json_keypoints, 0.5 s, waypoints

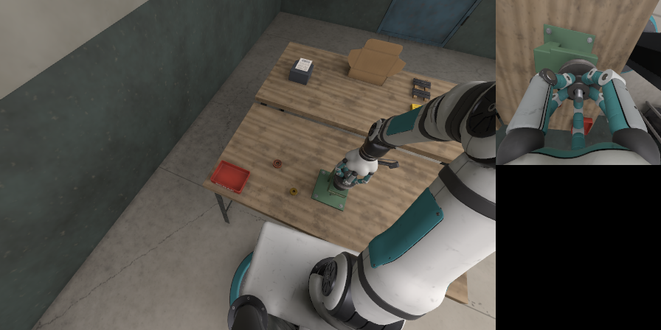R 468 -35 220, 0 0 -100, -66 75 0, 28, tips 0 -22 146, 21 -7 146, 13 18 146, -13 18 146, -21 -6 146. Camera 5 209 924, 47 16 -87, 33 -94 0
{"arm": {"points": [468.1, -34.4, 340.1, 483.4, -52.7, 220.1, 451.8, -16.6, 220.1], "thumb": [0.0, -22.1, 146.5], "index": [21.4, -6.9, 146.3], "middle": [13.1, 17.7, 146.3], "ring": [-12.9, 17.6, 145.9], "little": [-20.8, -6.3, 146.4]}}

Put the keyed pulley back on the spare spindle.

{"arm": {"points": [465.7, -34.5, 328.6, 476.1, -47.0, 208.5, 454.5, -22.4, 208.6], "thumb": [0.0, -2.0, 135.4], "index": [-5.6, 2.1, 129.2], "middle": [-3.8, -5.3, 129.2], "ring": [3.4, -4.4, 129.0], "little": [6.4, 1.7, 129.1]}}
